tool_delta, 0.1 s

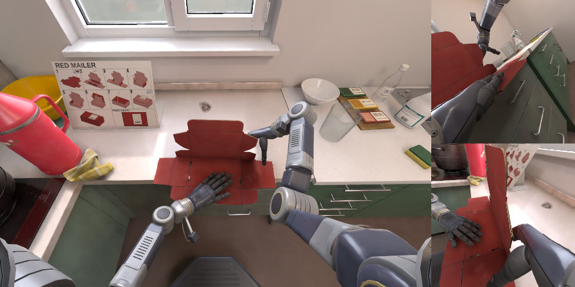R 136 597 404, -23 86 -45, -79 11 60, 96, tips 15 -12 123, 20 105 124, 4 107 125, -12 107 122, -28 105 102. L 3 728 287, 44 84 32, -62 54 -56, 30, tips 57 -104 74, 27 -144 97, 5 -153 102, -18 -146 97, -40 -124 83. Base. Head 0 52. Camera 1467, 0 79 61, 100 0 0

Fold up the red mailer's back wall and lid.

R502496504503484491500t500501500i501500500m500499500l500500500 L502506506497503499499t499500500i500500500m500501502r499505506l500506507 B500500500
